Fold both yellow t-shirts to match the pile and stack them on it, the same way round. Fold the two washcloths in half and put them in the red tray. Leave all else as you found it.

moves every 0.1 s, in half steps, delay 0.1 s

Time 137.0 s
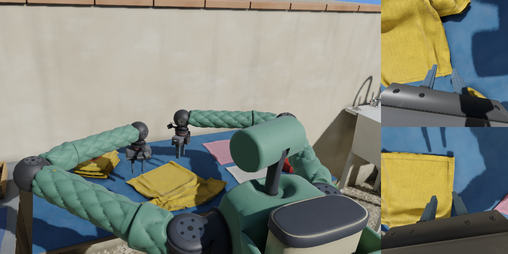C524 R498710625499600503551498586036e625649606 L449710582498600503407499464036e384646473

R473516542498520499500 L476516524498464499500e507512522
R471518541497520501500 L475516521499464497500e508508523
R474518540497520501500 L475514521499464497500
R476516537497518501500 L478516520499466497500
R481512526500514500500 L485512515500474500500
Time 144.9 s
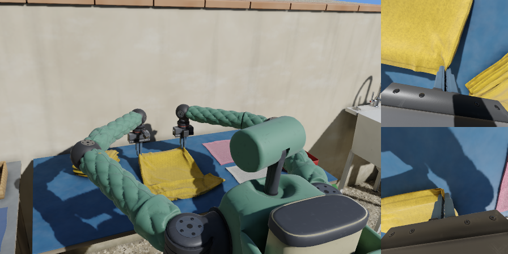C524 R501720664503600495592500539003e612656606 L442721640502600495408500461004e412653518

R496538512507500504500 L497538510
R497524505 L497524505505500503500
hold
R503500499502502501500
R503496499 L501496498
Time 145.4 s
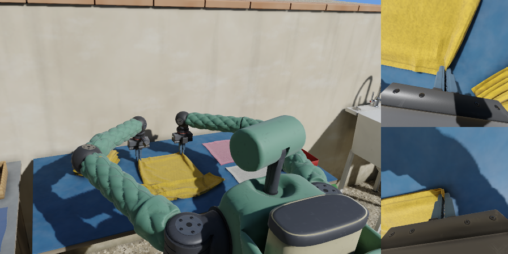C524 R500730668500600499592500539003e611660607 L441730643499600500408499461004e413658519

hold
R501496498500500500532
R501496498
R503494499
R503492499
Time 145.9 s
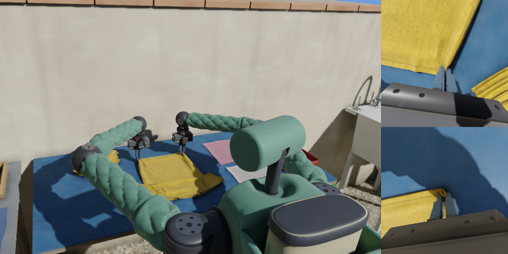C524 R500730668500600500592500539018e612660607 L441730643499600500408500461004e413658519

R503490499
R504480497
R505464496
R508440486
R510424469e500474500
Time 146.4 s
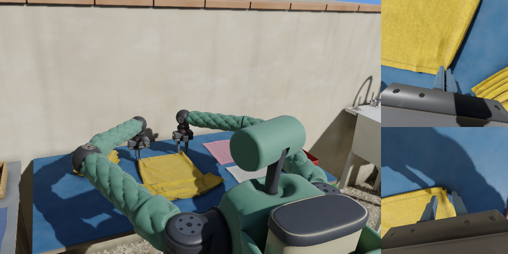C524 R501726668500600500592500539035e613659607 L441730643499600500408499461004e413658519

R510434439e514470499
R506454417
R503480438
hold
hold
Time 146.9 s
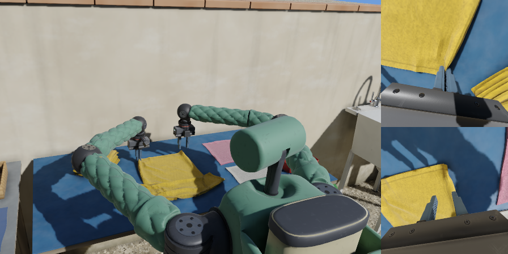C524 R502713654500600500592500539035e620651606 L441730642499600500408499461004e413658519

hold
hold
R502496496
hold
R502496496
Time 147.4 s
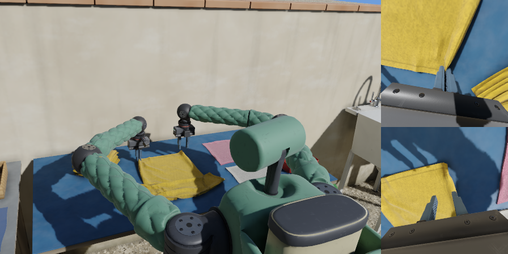C524 R502713654500600500592500539035e620651606 L441730643499600500408499461004e413658519

hold
hold
hold
R501490455500500500540
R501484412500500500540e509496500
R502484390500500500540
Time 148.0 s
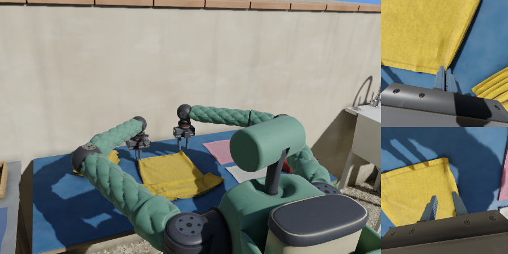C524 R502713648500600500592500539045e622651606 L441730643499600500408499461004e413658519

R499486386500500500540
R499492391e504502500
R498492393e496498500
R499496391e496500500
R498500388e493504501
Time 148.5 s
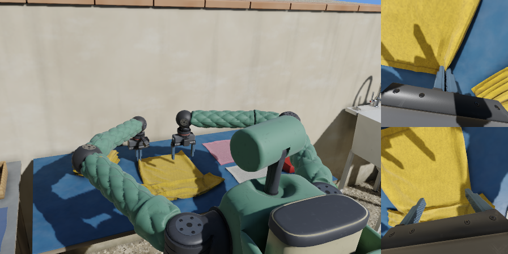C524 R502710620500600500592500539096e627647606 L441730643499600500408499461004e413658519

R499504391
R499506391
R498512393
R499516395e474512502
R499522395e474510502
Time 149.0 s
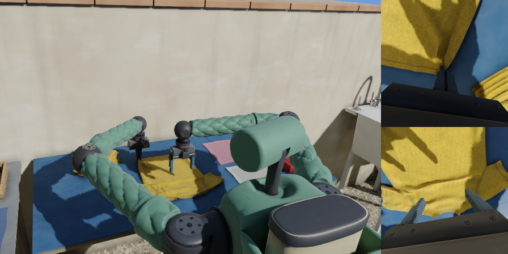C524 R501713592500600500592500539096e627647606 L441730643499600500408499461004e413658519

R502530399e470516502
R505550423e473534504
R506568446e479544505
R504562475
R505542491 L503498499
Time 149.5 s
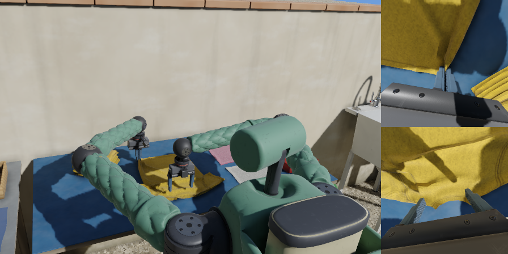C524 R501726572500600500592500539096e621650606 L441730643500600500408500461004e413658519

R504522497
R503508499
R501504498
R501506498
R501506498
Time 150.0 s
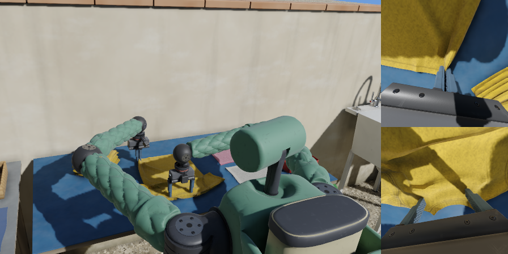C524 R501731572500600500592500539096e621654607 L441730643499600500408500461004e413658519

R502504501
R503502499
hold
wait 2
R504500493
R508500486
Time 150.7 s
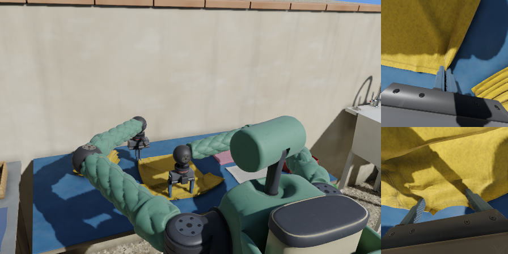C524 R501732572500600500592500539096e621655607 L441730643499600500408500461004e413658519

R509498482
R509498482
R509500482
R509500482
R509498482
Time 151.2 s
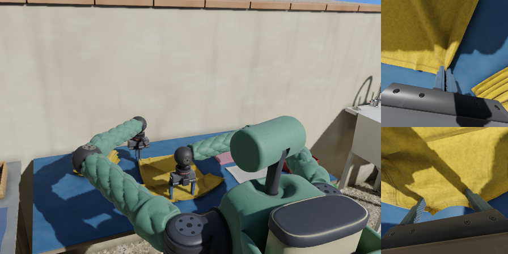C524 R503732568500600500592500539096e621655607 L441730643499600500408500461004e413658519

R508500484
R507500488
hold
hold
hold
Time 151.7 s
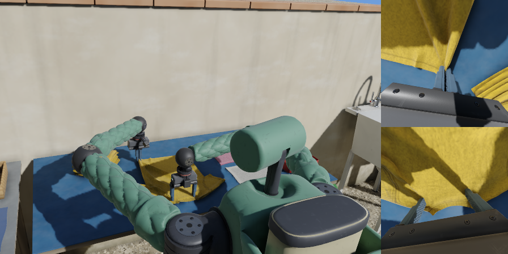C524 R504732566500600500592500539096e621656607 L441730643500600500408500461004e413658519

hold
R501488498
R501476498e498490499
R499456497
R496438495
R484430496
R468438496
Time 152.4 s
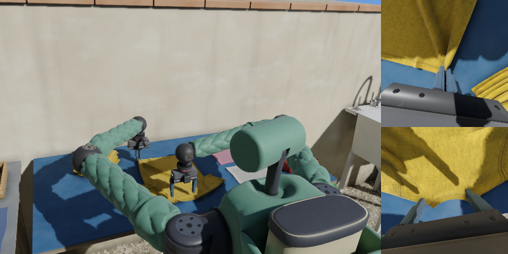C524 R504725565500600500592500539096e621651606 L441730643499600500408499461004e413658519

R448454495
R434470496e432492496
R429480496e430496495
R427484497e425500492
R428490498e428508491
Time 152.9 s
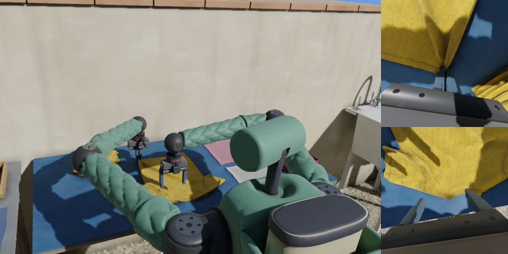C524 R490714565500600500592500539096e608645605 L441730643500600500408500461004e413658519

R435492499
R451496499
R470496497
R489496499
hold
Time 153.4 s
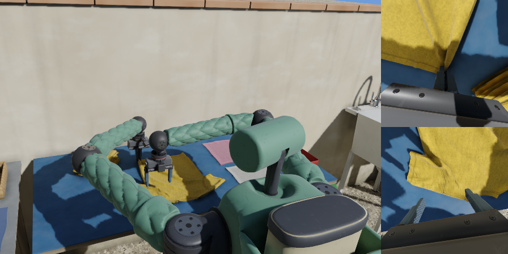C524 R475713565500600500592500539096e594645603 L441730643500600500408500461004e413658519

R503498499
hold
hold
hold
R502498501
hold
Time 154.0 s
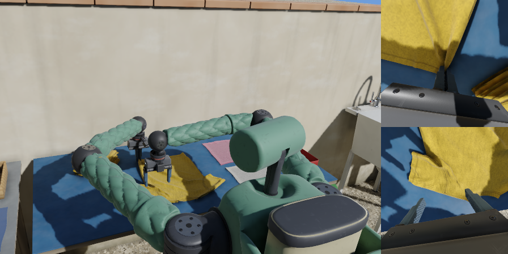C524 R474713565500600500592500539096e594645603 L441730643500600500408500461004e413658519

hold
hold
Le517494516
Le523470521
L503494499500500500500e529450522
Le533444522
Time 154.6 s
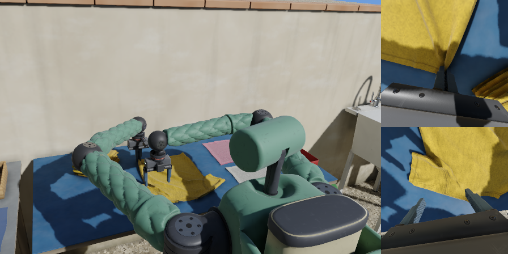C524 R474713565500600500592500539096e594645603 L441730643500600500408500461004e414654520

Le536452526
Le540454528
R503498499 Le542456527
Le548456530
Le549462531
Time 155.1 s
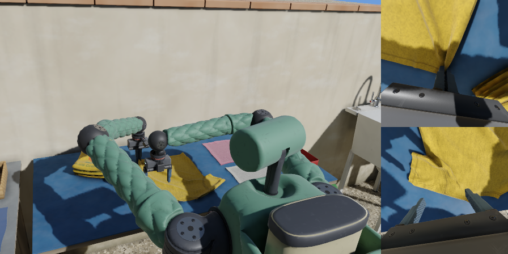C524 R474713565500600500592500539096e594645603 L441730643500600500408500461004e420636522

Le551466532
Le554468531
Le557472533
Le557478533
Le549488531
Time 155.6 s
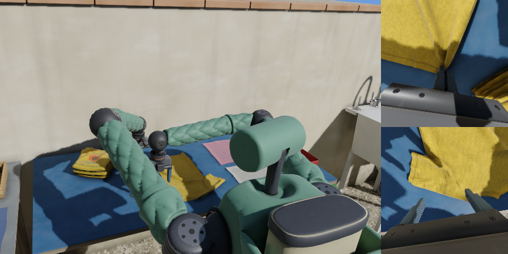C524 R474713565500600500592500539096e594645603 L441730643500600500408500461004e432621526

hold
hold
hold
hold
hold
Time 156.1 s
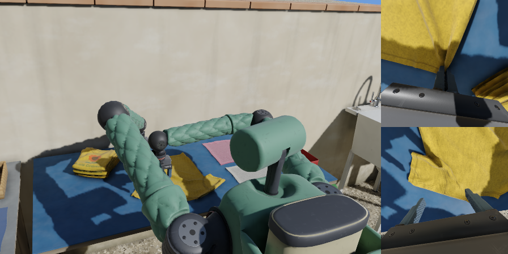C524 R474713565500600500592500539096e594645603 L441730643500600500408500461004e437616528

R492498502502500501460
R478502507504500502460
R456514510507500504460 L501496498
R440524515512498504465
R431534515515500506500e436514484
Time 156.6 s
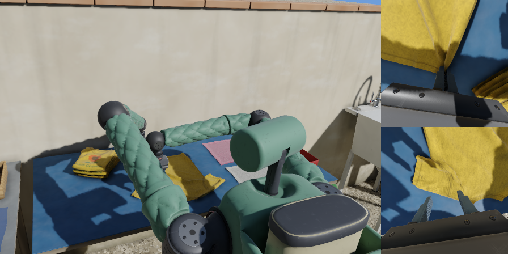C524 R470714567499600502592500539053e590646602 L441730643500600500408500461004e437616528

R430538512514500508500
R436544509511500506500
R447546506507500504500
R462540503
R479528500
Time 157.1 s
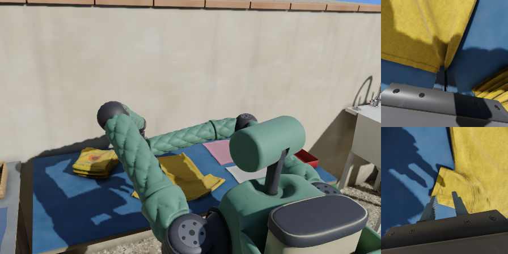C524 R452726570495599512592500539036e575650598 L441730643500600500408500461004e437616528

R493514501
R499506497
R501504498
R501504498
R503506499
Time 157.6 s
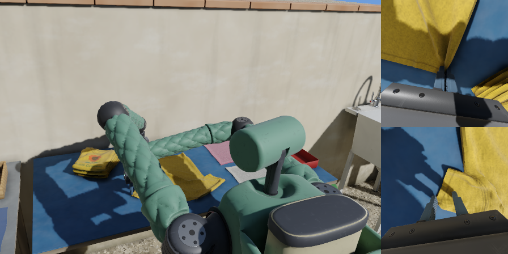C524 R449731570495599513592500539036e572653597 L441730643500600500408500461004e438616528

R503504499
R503502499
hold
hold
R511502501500500500490
R516502504500500500490
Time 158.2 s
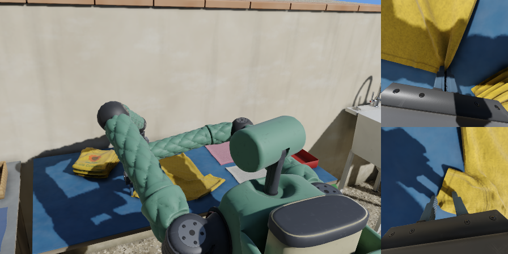C524 R449732570495599512592500539036e572654597 L441730643500600500408500461004e437616528

R520502506500500500490e507508504
R516502504500500500490e504504502
R510502503500500500490e504508502
R506502501501500498490e496516500
R504502500501500498490e494514499
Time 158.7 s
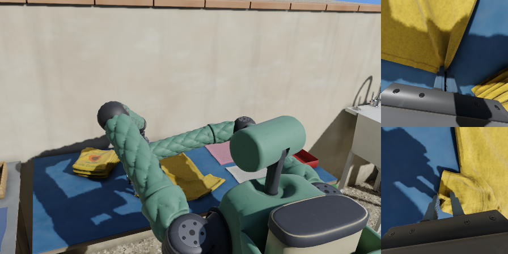C524 R452732571494599512592501539021e574653598 L441730643500600500408500461004e437616528

R503502499500500500492
R504502500500500500493
hold
R505502498500500500495
hold
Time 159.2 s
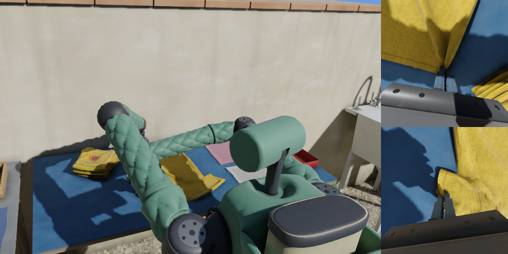C524 R452732571495599512592500539004e574653598 L441730643500600500408500461004e437616528

R503502499
hold
hold
R504494500 L503494499
R507484499 L504492497e496530512
R511466501 L506486497e492530507
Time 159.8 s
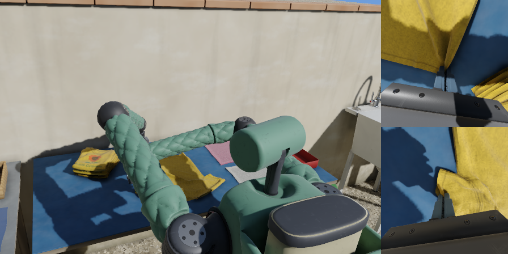C524 R452731572495599512592500539002e575653598 L441730643500600500408500461004e437616528

R514450503 L506482497e492530507
R521444507501500503500 L510478498499500502500e498528512
R528446511500500504500 L513480500498500504500e505526516
R536452513496500507500 L516482504496500507500e513528523
R540458514494500508500 L516486504496500512500e518528526
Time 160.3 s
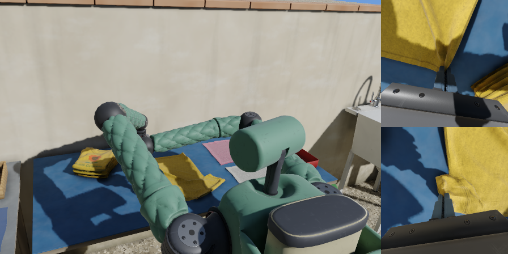C524 R457720573492599512592502539002e581647600 L443726643498600499408498461004e435616527

R544464519493500512500 L516488504495500513500e522528527
R546470520492498514500 L518488505495502513500e527528530
R549474519492498516500 L518488505493502517500e528534533
R550480517491500518500 L518490505492500519500e527540535
R550484520490500519500 L518492505492500519500e528544537
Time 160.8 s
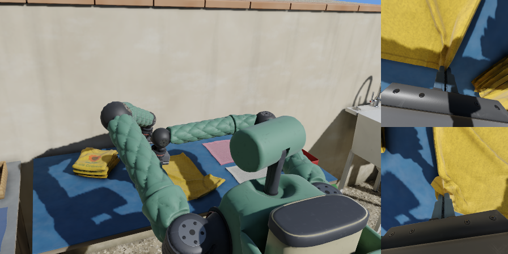C524 R469712578481598505591516539002e599647604 L446724644485599494409484462004e440617530

R550488520490500519500 L518494505492500519500e528546537
R550494520490500519500 L519496503491500520500e529550538
R550498520490498519500 L520496506491500520500e530552537
R550504517490498519500 L519500503491500520500e532554538
R550508517490500519500 L516500504491500520500e532556538
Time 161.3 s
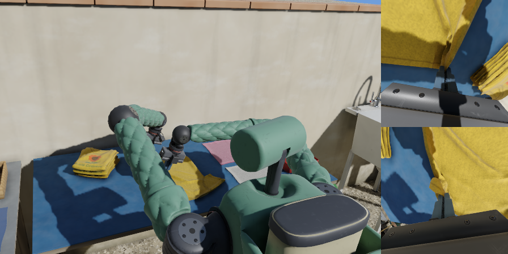C524 R482711584464593497586535537002e623655607 L451723646469594487413467463004e445623536

R547510518490500522500 L516500504491500520500e536558539
R545512517490500522500 L516502504491500520500e537560538
R543522516489500521500 L514504503491500520500e537564538
R539526516489500521500 L512506502491500520500e538564536
R535536514490498519500 L511508501491500520500e538564534
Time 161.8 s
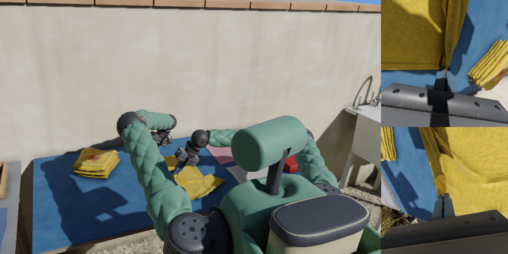C524 R494715589447584488578554533002e646667605 L455724648453586480421449466004e451631542

R529540509491498518500 L509510500492500519500e543556534
R521544507492500514500 L507512499494502515500e540546528
R516544504494500511500 L504512500496502512500
R508534502496500507500 L501508498498500508500
R503520499 L501504498
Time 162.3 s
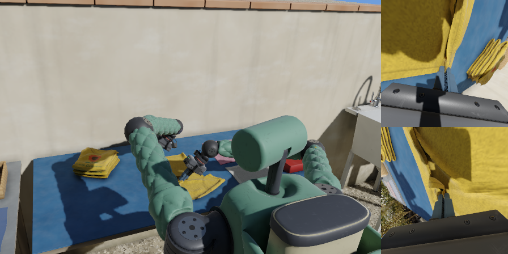C524 R501727592436575482569566529002e661680600 L458728649441577475429437470004e457639547

R499508497499500502500 L499500497499500502500
hold
hold
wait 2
L497498496
R497498496 L496498495
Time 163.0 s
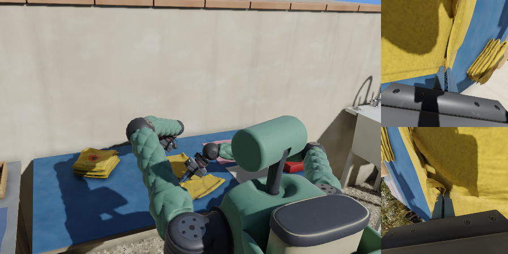C524 R501729592435574482568567529002e662683599 L458728649440576475430435470004e458640547

R496498495
hold
hold
hold
R509496500
R519496503 L502498496
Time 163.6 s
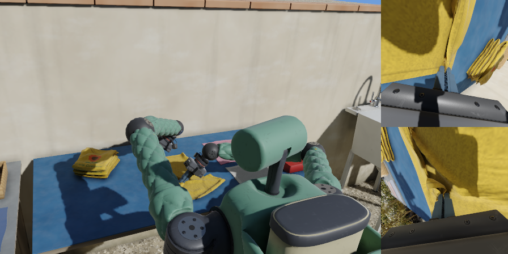C524 R500729592435574482568567529002e662683600 L457729649441576475430435470004e458640547

R522496505 L504498497
R522498505
R520498504 L501498498
R520498504 L501498498
R513498500
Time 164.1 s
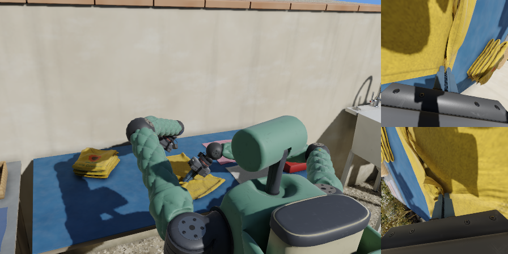C524 R506729593435574482568567529002e667683598 L458729649440576475430435470004e458640547

hold
R499498497
hold
hold
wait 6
R499494497500500500534e496496503 L499494497500500500533
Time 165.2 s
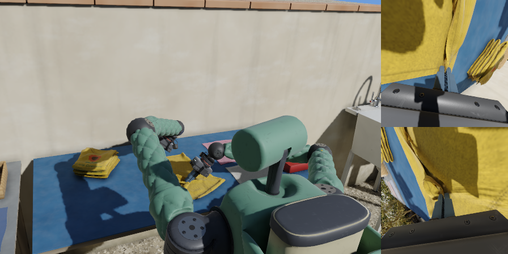C524 R508729594435574482568567529002e669683597 L458729649441576475430435470004e459640548

R501490498e495500502 L501492498
R501488498e497504501 L501490498
R503490499e497504501 L504488497
R508488502501498498500 L509484500502500496500
R518482505498496495500 L518482505504500493500
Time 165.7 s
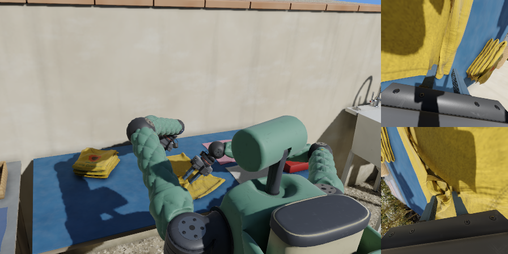C524 R508727594435574482568567529036e669681597 L459727649440576475430435470037e459639548

R535468512497494489500 L535470512506500489500
R551460516496492482500 L549460515507500483500e524506510
R560458516502494476500 L558456515510500476500e518500509
R557458512509496471500 L558460515512500473500
R556462510513498466500 L556466514513500471500
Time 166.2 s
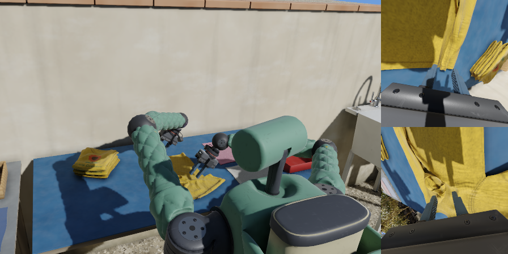C524 R518720598445581478574559531036e673675596 L469720653450584479422446467037e460635547

R554470509513500466500 L552472514512500470500
R558476510513500466500 L553476515512500468500
R562482511513500466500e497458501 L560486516513500471500e503524506
R565494510515500467500e500462500 L563494518513498471500e511528513
R569502512515500467500 L568502521513500471500
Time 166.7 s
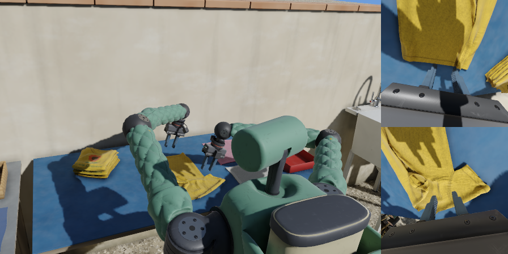C524 R534714601471595487587531537036e675662596 L484714657474596489411472463037e455635545

R570514513515500467500 L567514522512500473500
R568522513512500470500 L566520521511500474500
R551520511510500478500 L552518517509500480500
R535514507506500485500 L533510511505500487500e525534518
R516504500 L514504503
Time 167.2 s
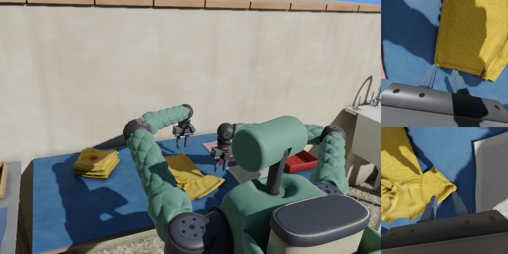C524 R551718605496600499592504539036e678657594 L500718663497600499408497461037e455642546

R504498497502500496500
L499496497501500498500
hold
R499500497 L499500497500500500495
R500508500 L502508496
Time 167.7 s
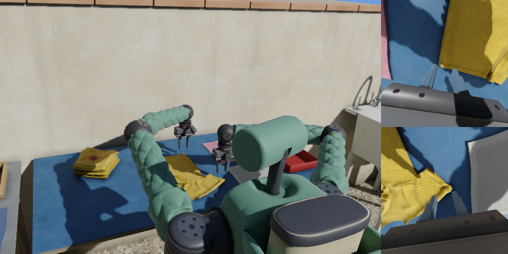C524 R552718605500600500592500539036e678656594 L502718664500600499408500461037e456642547

R500520500 L503518495
R497536501e493518505 L505536496
R495548502e487522507 L506548497
R495542504e490522506 L506544497
R498528504e488520505 L505528496
